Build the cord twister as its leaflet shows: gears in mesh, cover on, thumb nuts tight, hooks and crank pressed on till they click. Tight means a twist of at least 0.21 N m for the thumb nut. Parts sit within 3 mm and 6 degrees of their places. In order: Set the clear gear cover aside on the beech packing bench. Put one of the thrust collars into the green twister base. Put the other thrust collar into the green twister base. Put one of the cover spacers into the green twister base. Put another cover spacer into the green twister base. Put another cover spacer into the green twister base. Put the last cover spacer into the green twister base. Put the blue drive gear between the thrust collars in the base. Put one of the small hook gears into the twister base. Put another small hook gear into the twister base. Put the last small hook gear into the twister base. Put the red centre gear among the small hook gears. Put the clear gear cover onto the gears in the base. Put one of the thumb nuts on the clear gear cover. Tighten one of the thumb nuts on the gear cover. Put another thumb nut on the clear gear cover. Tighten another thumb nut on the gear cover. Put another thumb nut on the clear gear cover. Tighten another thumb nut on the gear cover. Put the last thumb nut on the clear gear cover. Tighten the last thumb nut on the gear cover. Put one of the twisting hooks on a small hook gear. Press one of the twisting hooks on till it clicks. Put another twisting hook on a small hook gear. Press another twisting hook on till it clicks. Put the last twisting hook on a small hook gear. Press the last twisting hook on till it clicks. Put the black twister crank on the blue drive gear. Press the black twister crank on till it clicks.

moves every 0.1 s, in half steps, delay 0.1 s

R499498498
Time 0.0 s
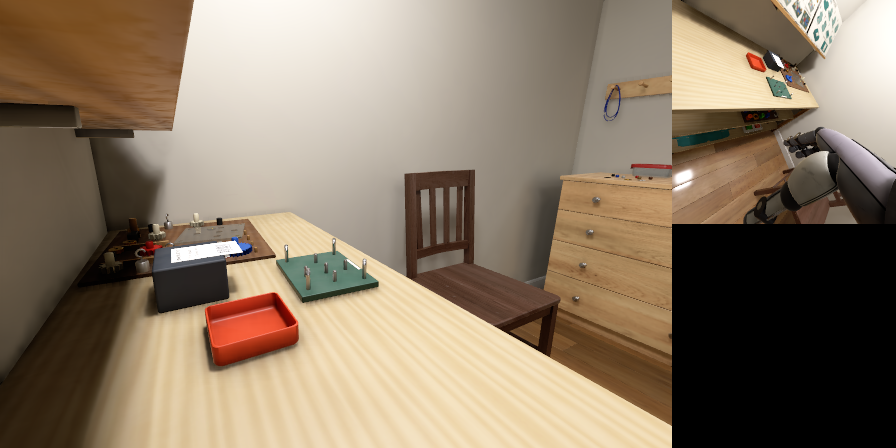C514 R638498329500600500421500561081t513490603i518589604m503590605r489590602e644500262

R505506497500504500500
R514516497500510500500
R531534494500520500500
R545550491500532500500
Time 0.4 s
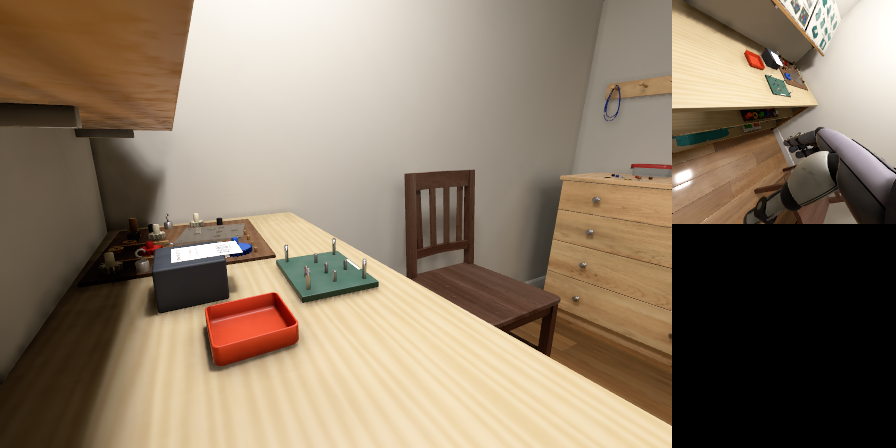C514 R640500329500600500423500563081t513490603i518589604m503590605r489590602e643499261

R559566491500540500500
R567574489502546499500
R571580489501548497500
R572580486499550498500
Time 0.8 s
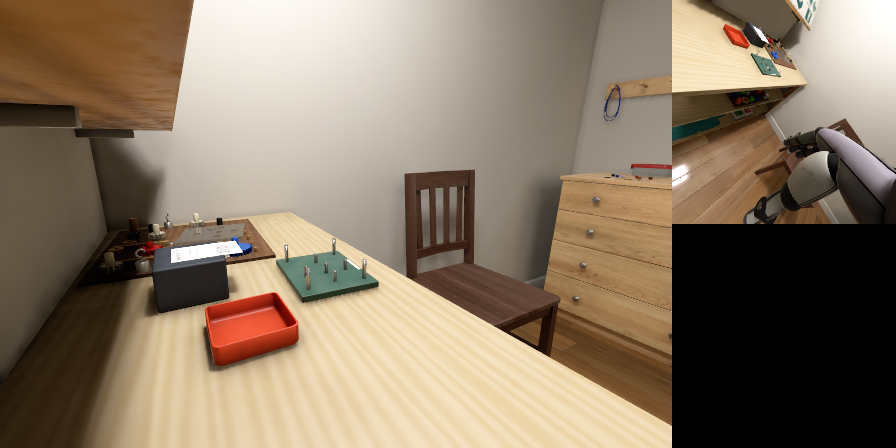C514 R649510328499600500439499579081t513490603i518589604m503590605r489590602e636500255

R570580487499548498500
R571580489499548498500
R571580489501548497500
R571580489499550498500
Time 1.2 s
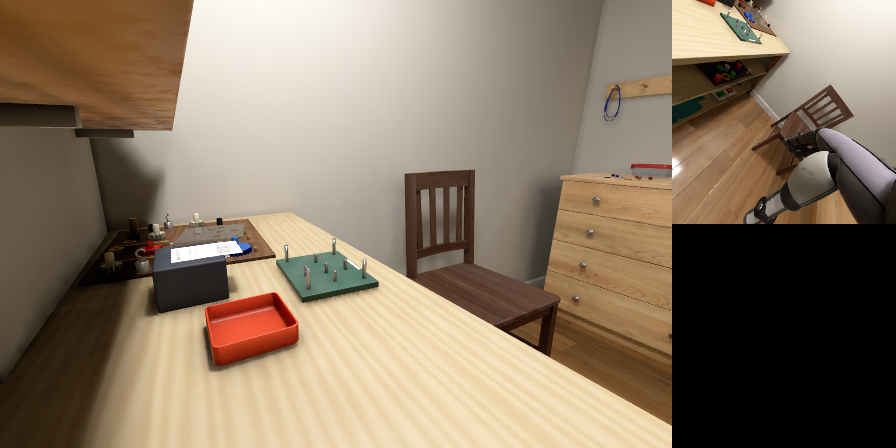C514 R661524327499600500463500593081t513490603i518589604m503590605r489590602e629502252

R571580489500550500500
R571580489500550500500
R571580489502548499500
R573578488501548497500
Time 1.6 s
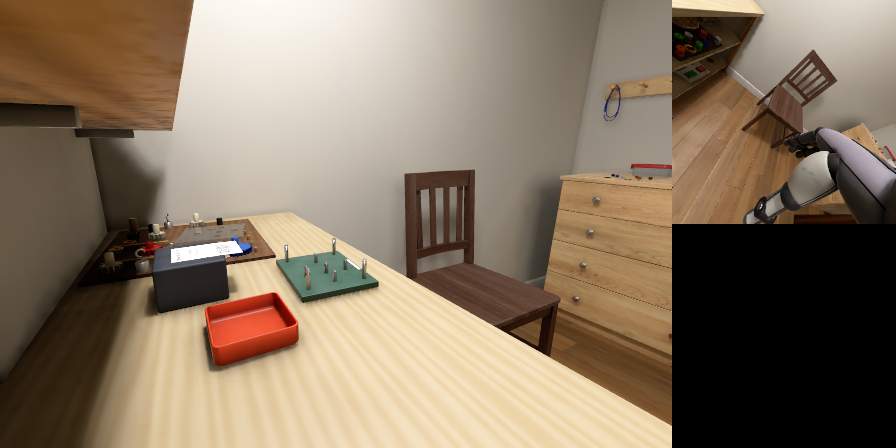C514 R673537325499600500490500600081t513490603i518589604m503590605r489590602e624506254

R571580489499548498500
R571580489499550498500
R571580489499550498500e496520539
R571580489500550500500e502520542
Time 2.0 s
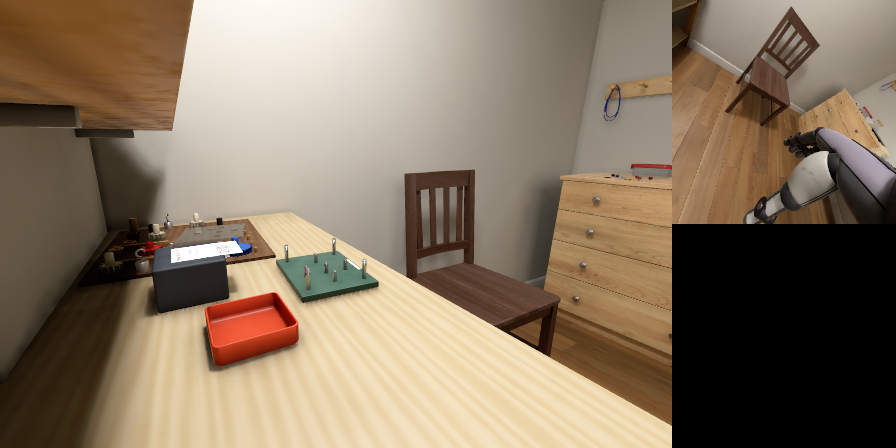C514 R685551324500600500518500598081t513490603i518589604m503590605r489590602e622509259

R571580489500548500500
R571582489500548500500
R563588491501542497500
R550596491501534497500
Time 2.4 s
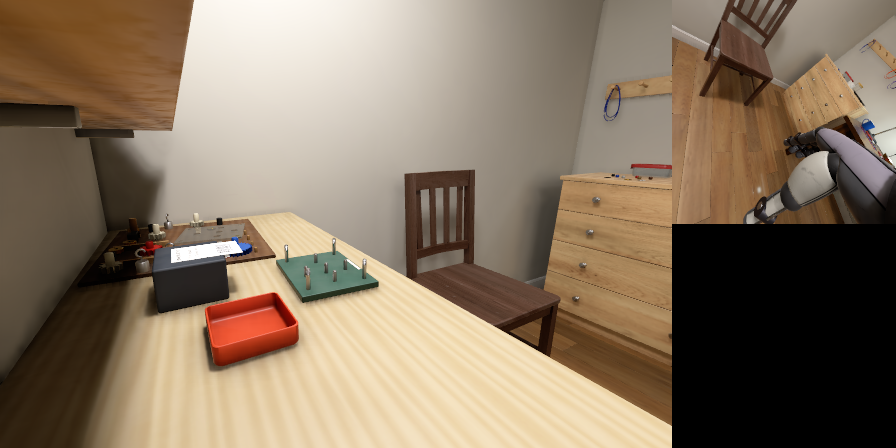C514 R696564322499600500544500590081t513490603i518589604m503590605r489590602e623513266

R532590492501522497500
R517572493500512500500
R507546496
R501522497500502500500
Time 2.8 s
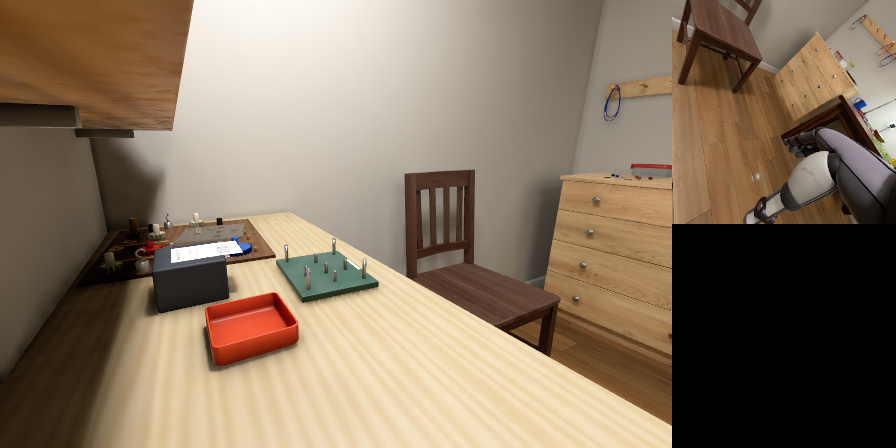C514 R702578321500600500555500584081t513490603i518589604m503590605r489590602e624516273

R499508498
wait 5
R499496498
hold
hold
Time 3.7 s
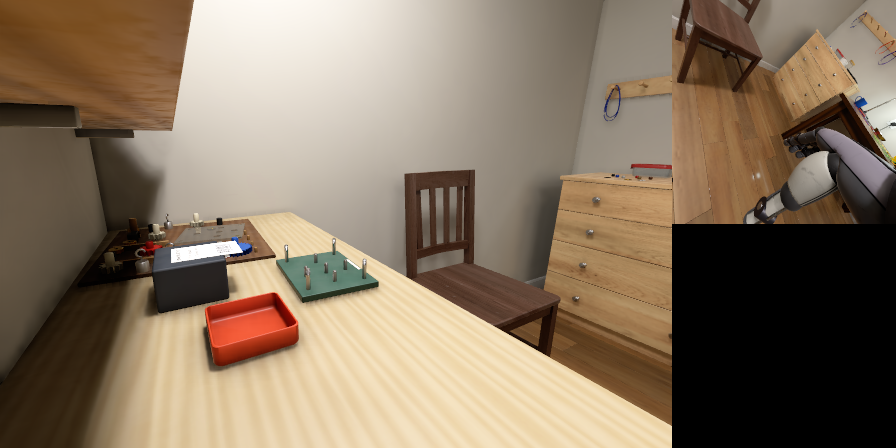C514 R702580321500600500555500583081t513490603i518589604m503590605r489590602e625517274

hold
hold
R499496498
R499488498e502488499
R499478498e502476499
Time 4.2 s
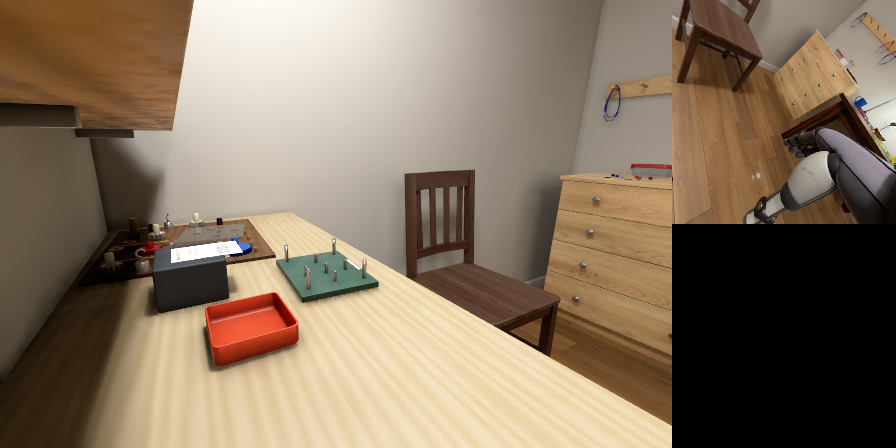C514 R702580321500600500555500583081t513490603i518589604m503590605r489590602e625517274

R499464498e500464500
R499454498e500454500
R500442500e500448500
R500432500e499444498
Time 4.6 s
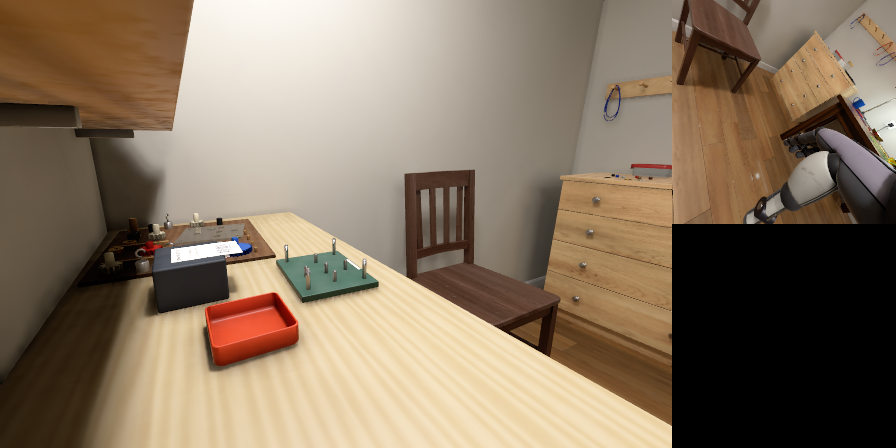C514 R702574321500600500555500583081t513490603i518589604m503590605r489590602e625512274

R499434498e499444498
R499438498e499444498
R499442498e500446500
R499444498e500446500
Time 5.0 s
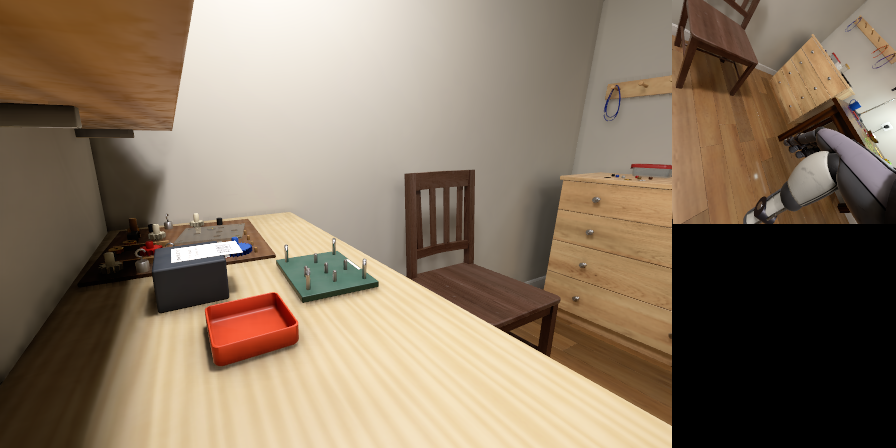C514 R702564321500600500555500583081t513490603i518589604m503590605r489590602e625503274

R499446498e500446500
R499444498e500446500
R500446500e501446502
R500442500e500446500
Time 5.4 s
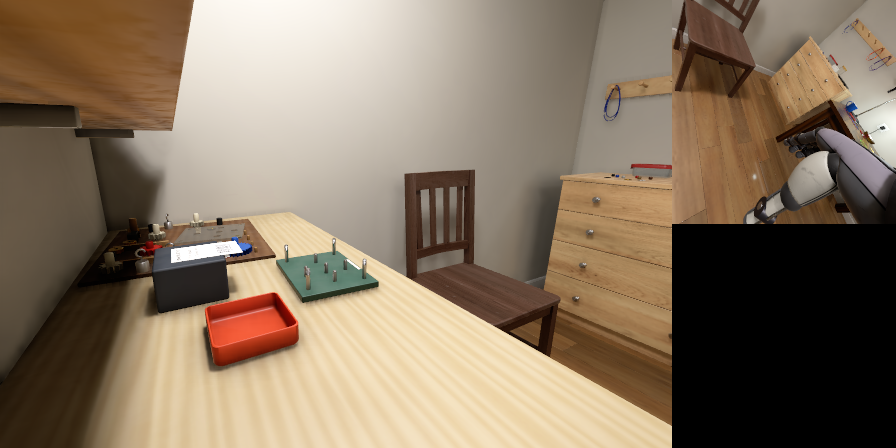C514 R702555321500600500555500583081t513490603i518589604m503590605r489590602e625494273

R499444498e501448502
R499446498e500446500
R499446498e500446500
R499448498e501446502
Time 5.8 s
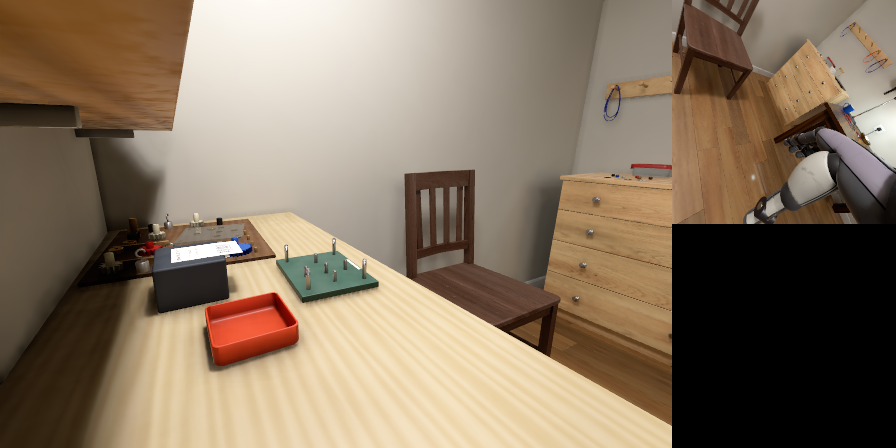C514 R702546321500600500555500583081t513490603i518589604m503590605r489590602e625485273

R499446498e501446502
R499444498e500446500
R499446498e501446502
R499444498e500444500
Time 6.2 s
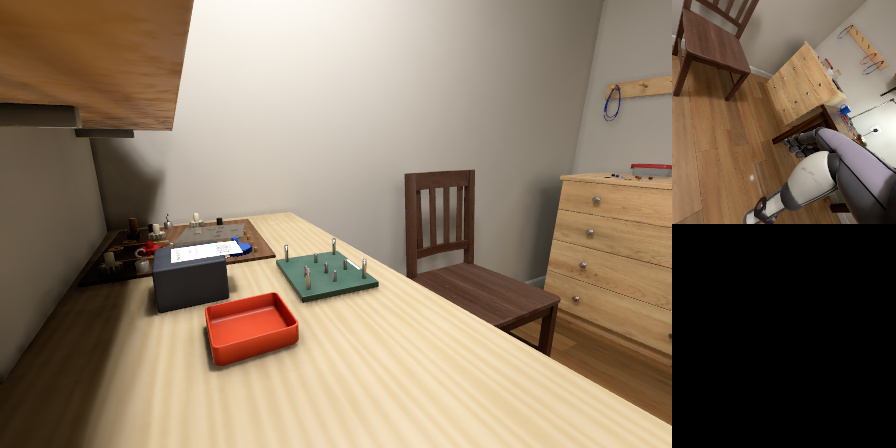C514 R702537321500600500555500583081t513490603i518589604m503590605r489590602e625476273

R499442498e500444500
R499444498e500446500
R499446498e501448502
R499450498e501448502
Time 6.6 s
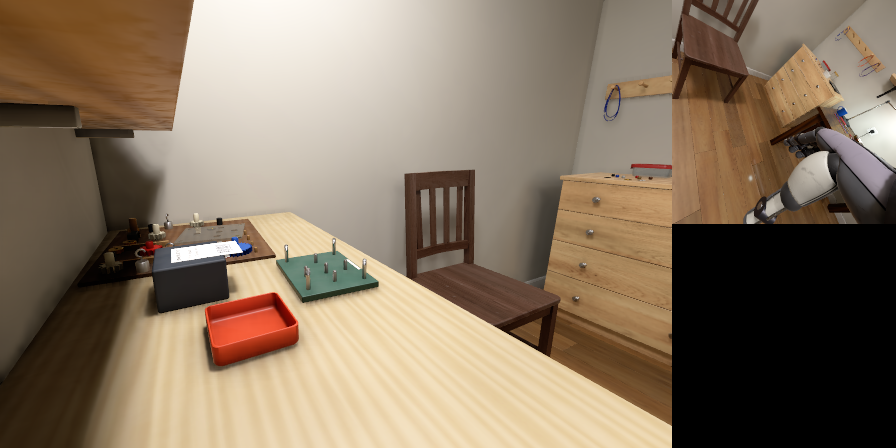C514 R702528321500600500555500583081t513490603i518589604m503590605r489590602e625467273

R499456498e502448504
R499468498e502458504
R499480498
hold
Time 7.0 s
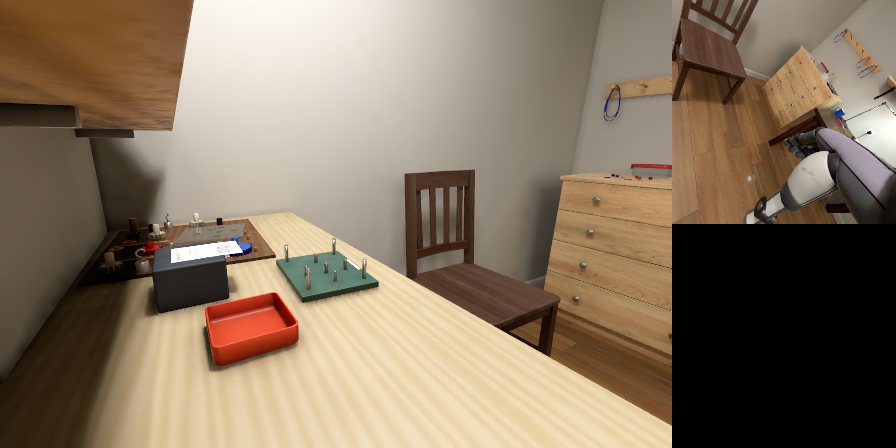C514 R702522321500600500555500583081t513490603i518589604m503590605r489590602e625459274

hold
hold
B500499502
B500494508
B501487517
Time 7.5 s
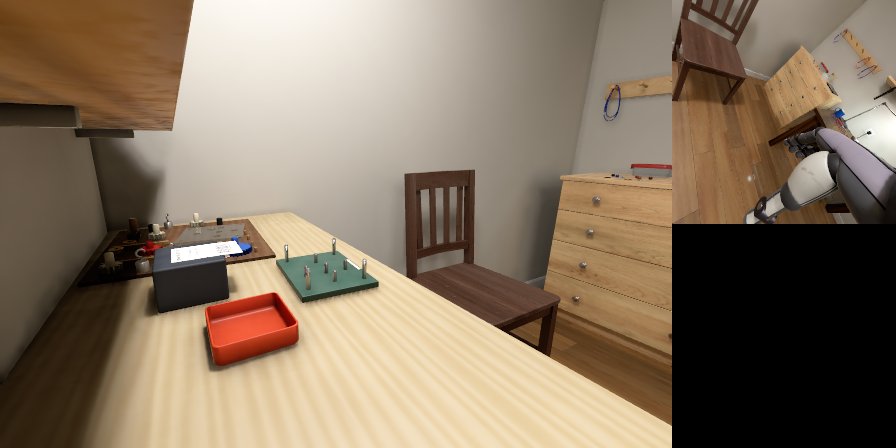C514 R702521321500600500555500584081t513490603i518589604m503590605r489590602e625458274

B502479528
B504471538
B505465548
B505459556
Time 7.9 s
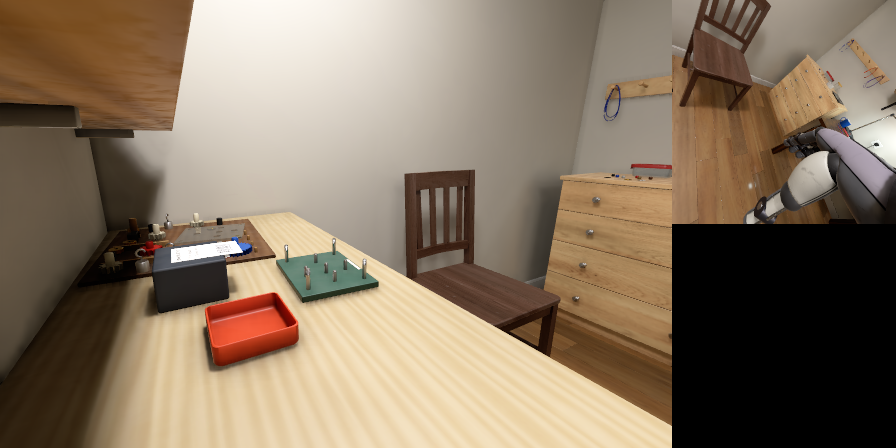C514 R696521332500600500548500588081t513490603i518589604m503590605r489590602e623458279

B506454563
B507449568
B508446573
B508444577
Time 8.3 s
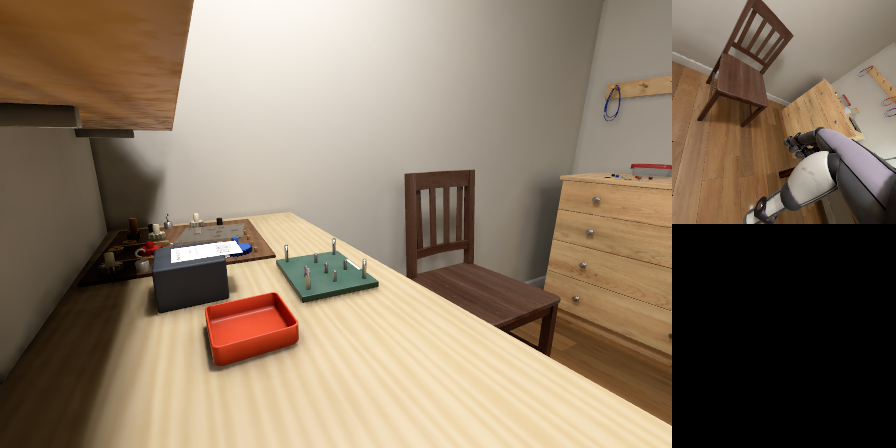C514 R678521356500600500531500595081t513490603i518589604m503590605r489590602e617458290

B509443579
B509442579
B508443577
B508445575
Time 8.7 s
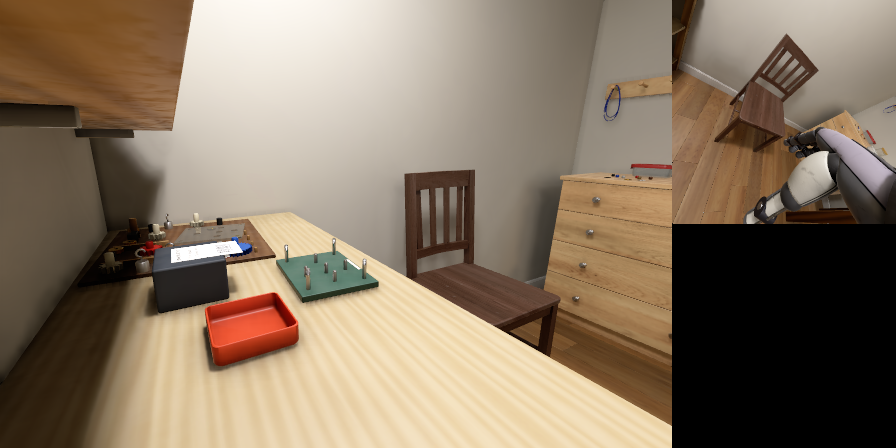C514 R650521380500600500508500600081t513490603i518589604m503590605r489590602e606458301

B508448571
B507452566
B506457559
B505462552
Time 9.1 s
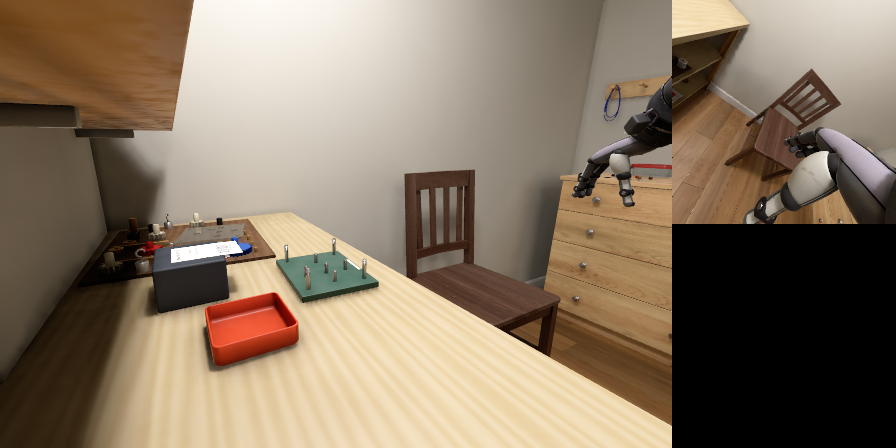C514 R620521397500600500486500599081t513490603i518589604m503590605r489590602e594458310

B503468543
B502475534
B502483523
B501491513
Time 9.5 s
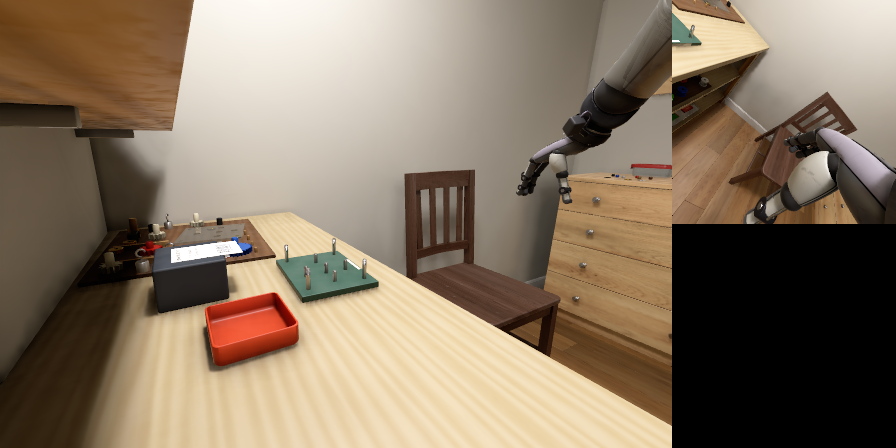C514 R600521403500600500472500596081t513490603i518589604m503590605r489590602e586458313

B500497505
B498498505
B497496510
B495493517
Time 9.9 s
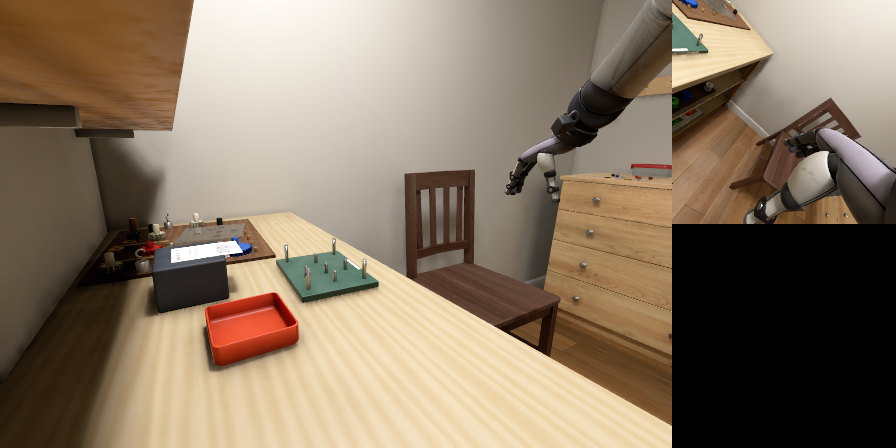C514 R596521403500600500470500595081t513490603i518589604m503590605r489590602e584458314

B493490524
B491487530
B490485536
B489483542
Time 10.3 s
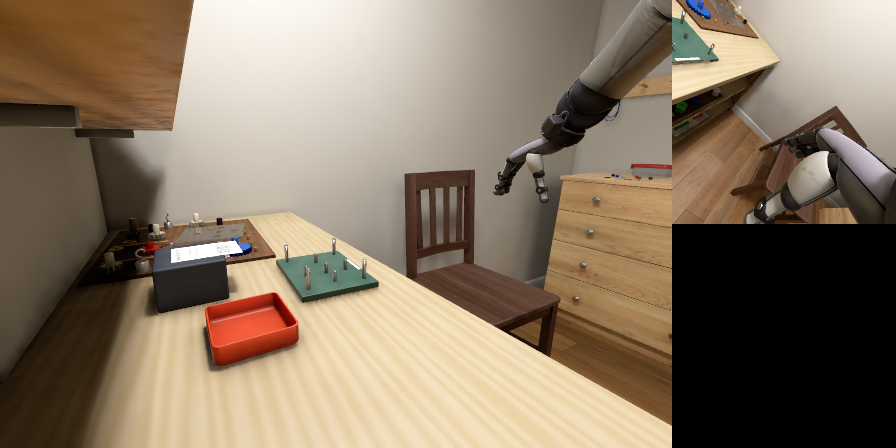C514 R589521403500600500463500593081t513490603i518589604m503590605r489590602e584458313

B488481547
B486478552
B485476557
B484474561
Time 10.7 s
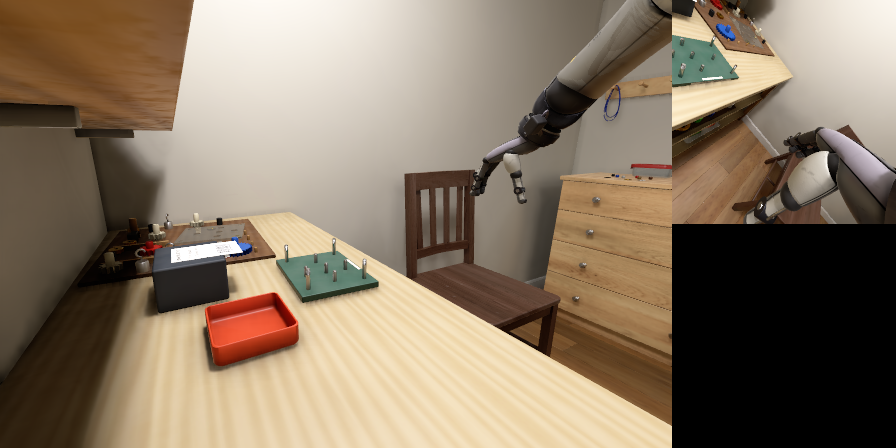C514 R576521401500600500450500587081t513490603i518589604m503590605r489590602e584458311

B483473565
B481471569
B481469573
B480468576
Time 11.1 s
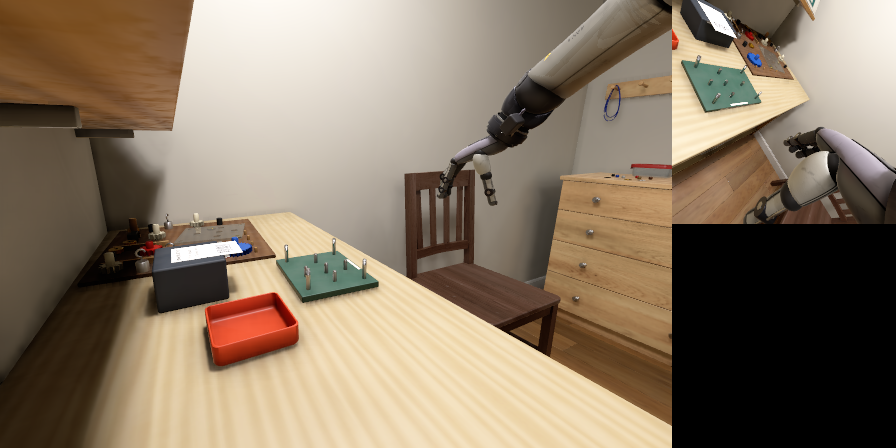C514 R559521395500600500434500575081t513490603i518589604m503590605r489590602e584458308

B480467578
B479466581
B479465583
B479464583
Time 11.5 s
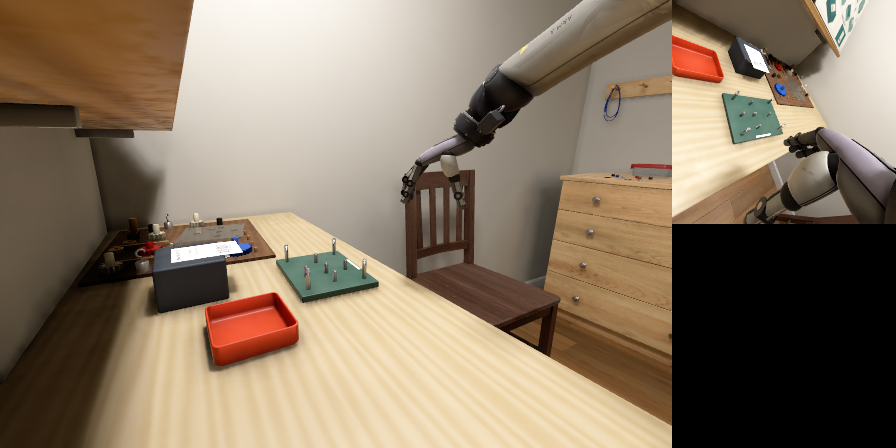C514 R540521383500600500418500558081t513490603i518589604m503590605r489590602e585458305

B479464584
B478464584
B478464584
B479465584
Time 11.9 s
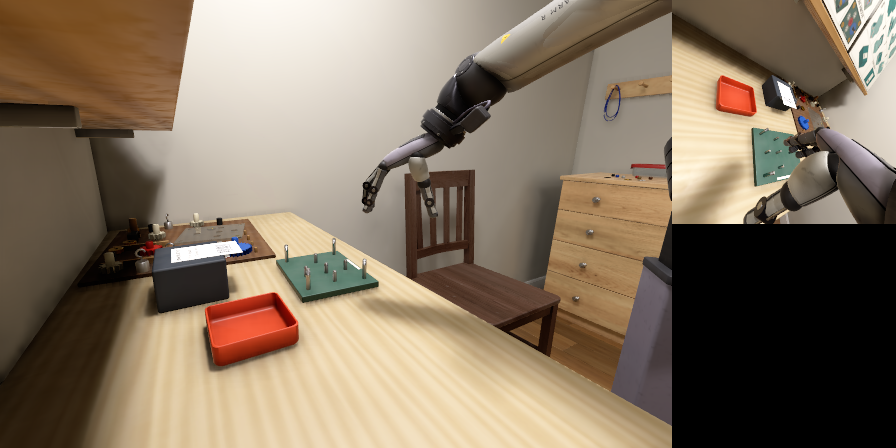C514 R523521366500600500406500535081t513490603i518589604m503590605r489590602e586458302

B479465583
B479466581
B480467578
B481468576
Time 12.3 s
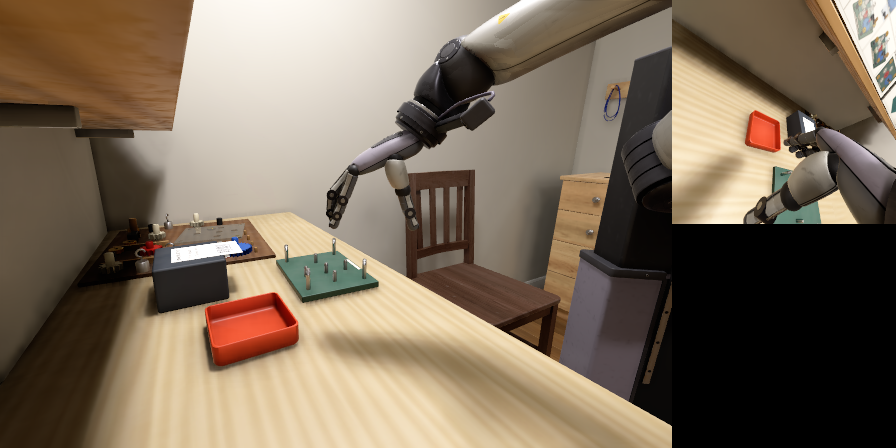C514 R511521345500600500401500510081t513490603i518589604m503590605r489590602e589458299

B481469573
B481470570
B482472566
B484474562
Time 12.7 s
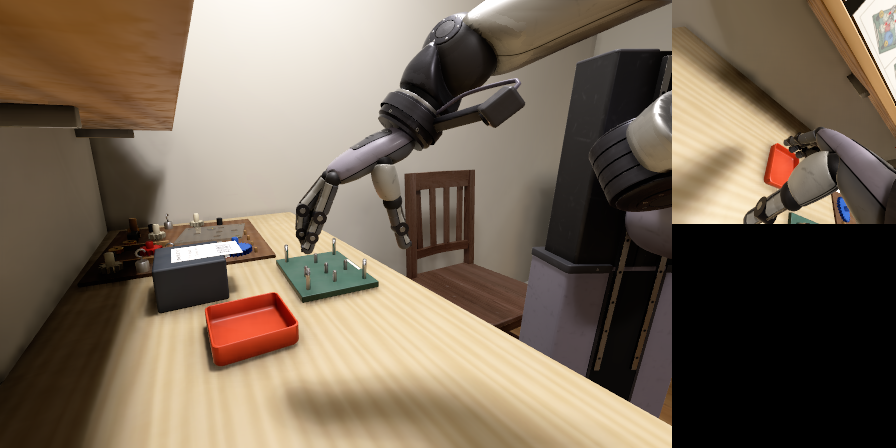C514 R505521325500600500401500488081t513490603i518589604m503590605r489590602e592458297

B485476557
B486478552
B487481547
B489483542
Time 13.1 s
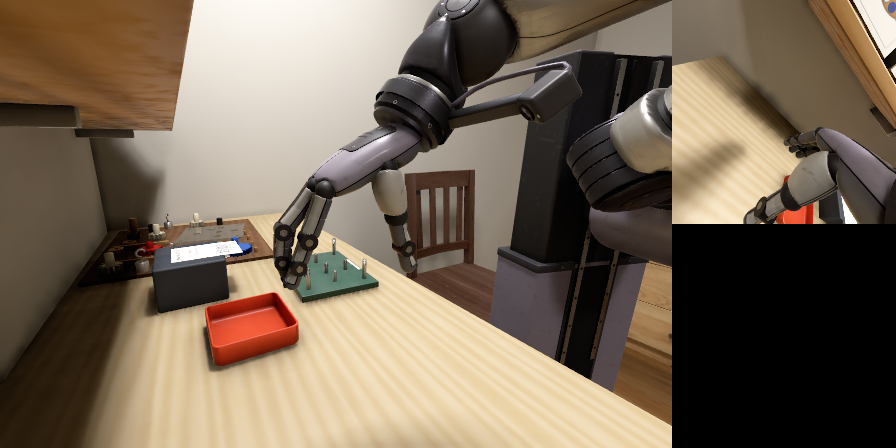C514 R504521309500600500404500470081t513490603i518589604m503590605r489590602e594458296

B490485536
B492487530
B493490525
B495493519
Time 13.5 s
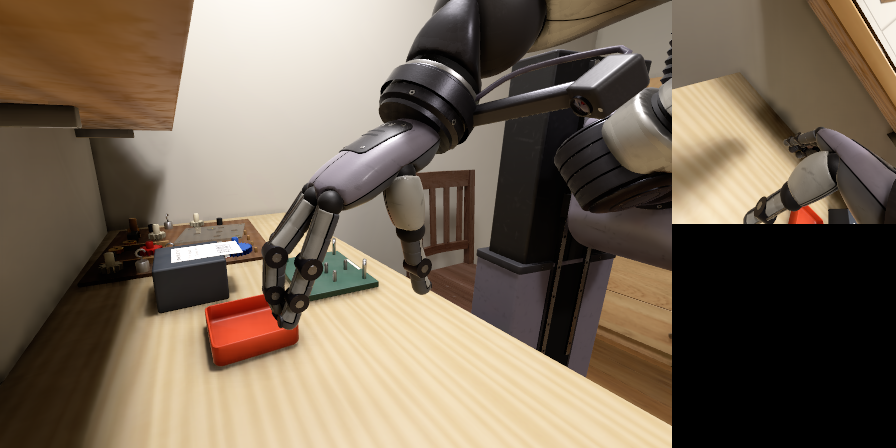C514 R505521298500600500408500460081t513490603i518589604m503590605r489590602e595458296

B497495512
B498497505
hold
hold
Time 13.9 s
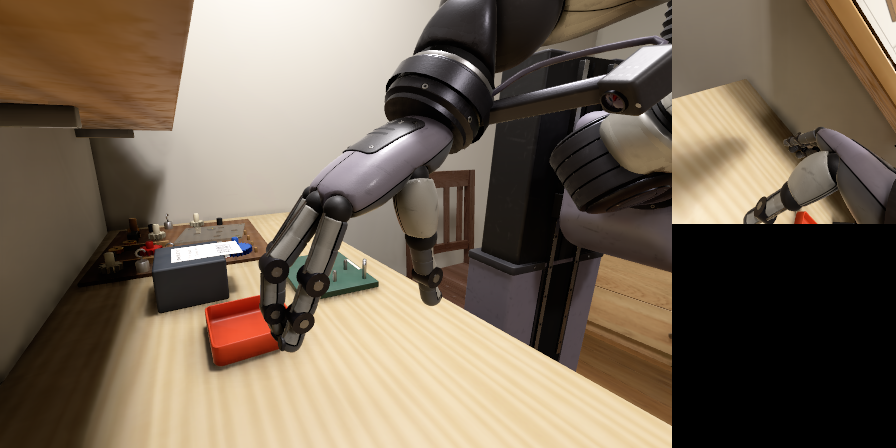C514 R505521294500600500410500456081t513490603i518589604m503590605r489590602e596458296

hold
hold
hold
B499500500
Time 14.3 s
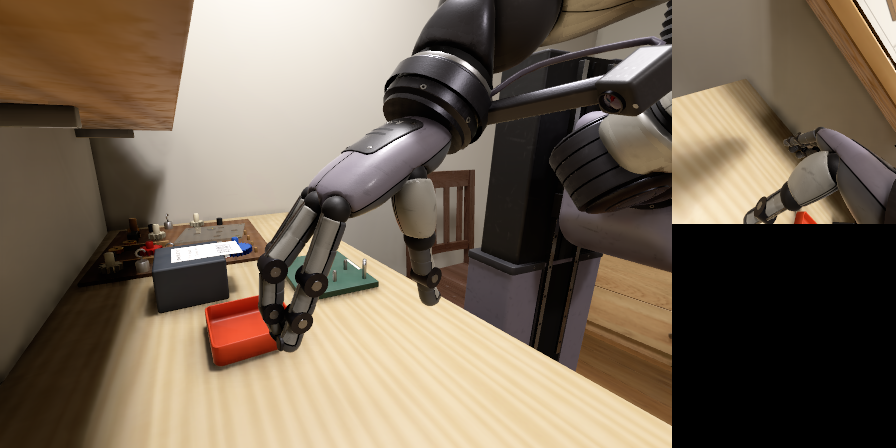C514 R505521294500600500410500456081t513490603i518589604m503590605r489590602e596458296

B495499500
B489498500
B482497499
B475496499
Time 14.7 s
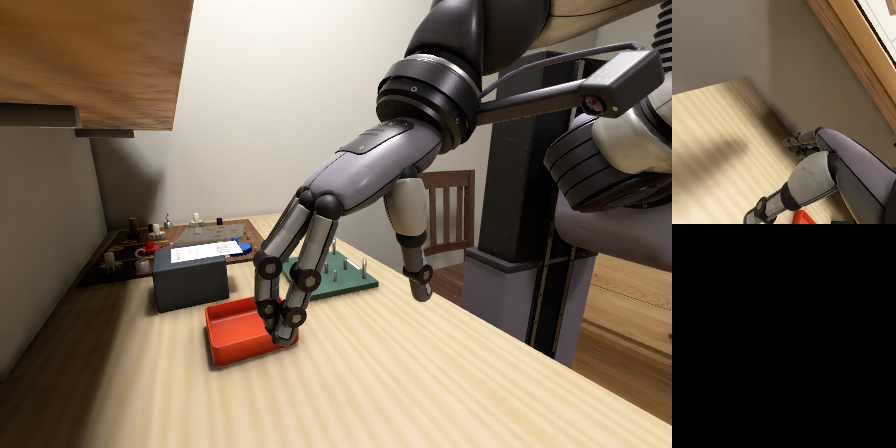C514 R504521297500600500410500456081t513490603i518589604m503590605r489590602e595458298

B468494499
B462493498
B456493498
B450492498
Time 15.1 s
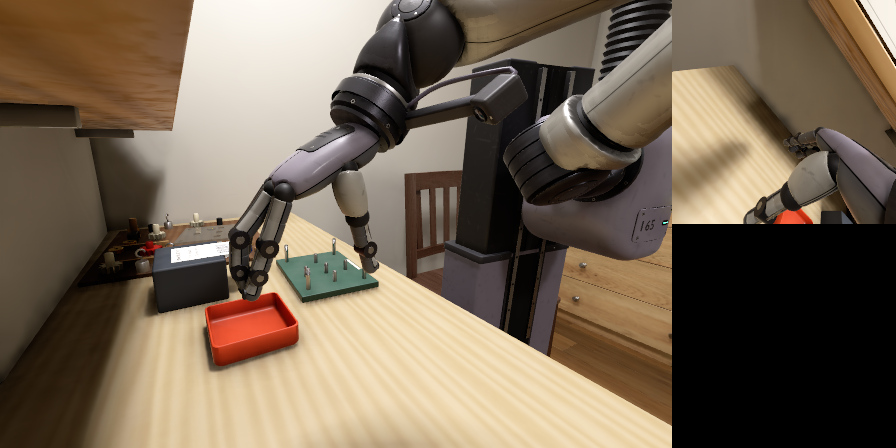C514 R495521310500600500410500457081t513490603i518589604m503590605r489590602e587458310

B446491498
B442490498
B438490497
B434489497
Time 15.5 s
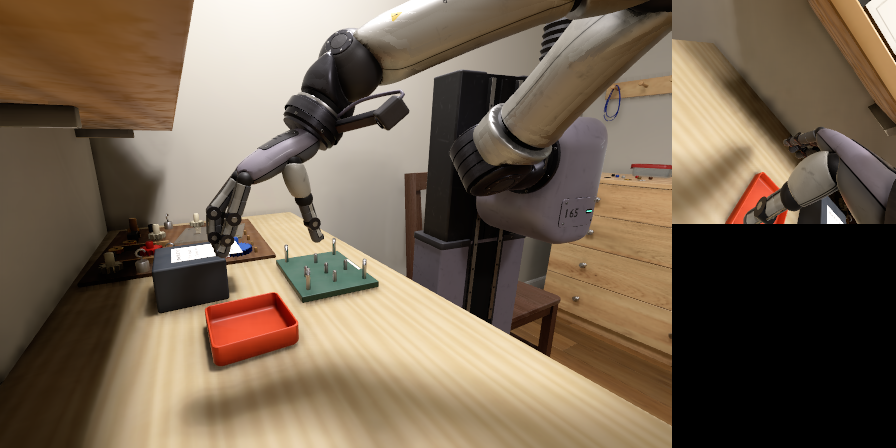C514 R482521332500600500410500457081t513490603i518589604m503590605r489590602e574458330

B432488497
B431488497
B430488497
B429488497
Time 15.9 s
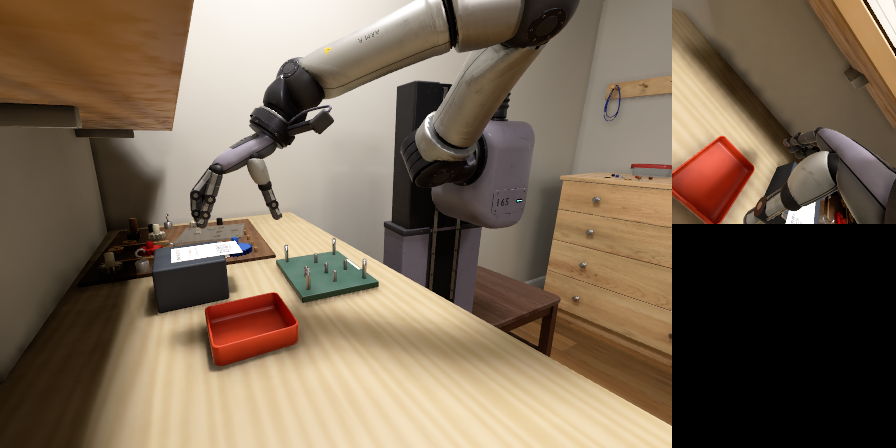C514 R466521360500600500409500458081t513490603i518589604m503590605r489590602e558458356

B429489497
B430489497
B433489498
B435489498
